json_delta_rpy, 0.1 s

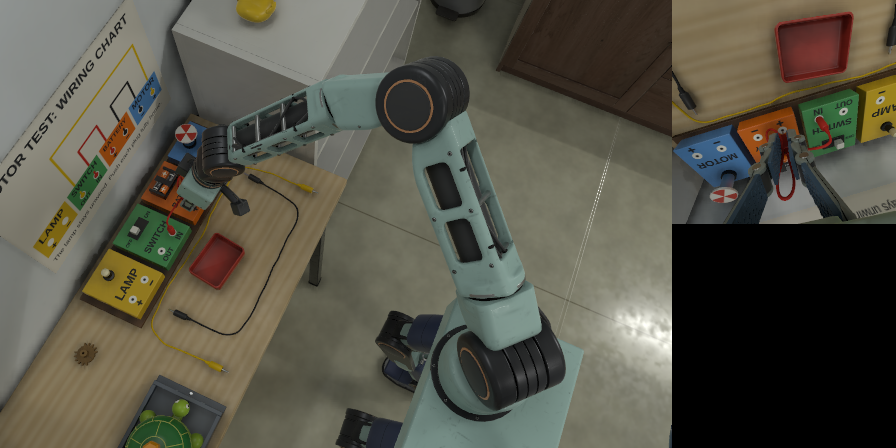R 637 -116 85, 37 5 -93, 1 100 6, 12. Base. Camera 237 204 1140, 10 -35 -93, -91 -40 5

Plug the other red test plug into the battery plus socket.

{"arm": {"position": {"x": 0.0, "y": 0.0, "z": -2.4}, "grip": 0.00}}
